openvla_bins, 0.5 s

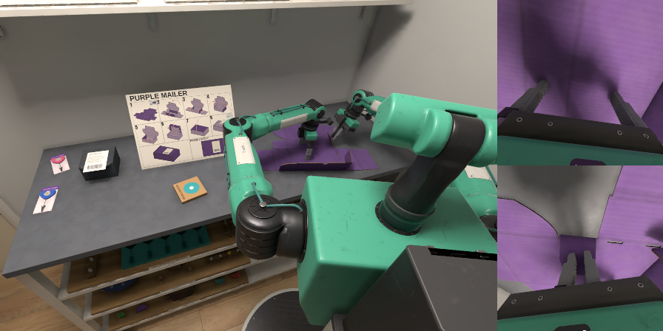R 405 -138 1211, -38 70 61, 32 72 -62, 14. L 259 -75 1188, -5 74 67, 6 67 -74, 109. Base. Camera 747, 4 -74 -67

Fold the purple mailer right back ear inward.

107 144 140 152 85 90 44 117 114 107 127 128 128 210 128 128 128
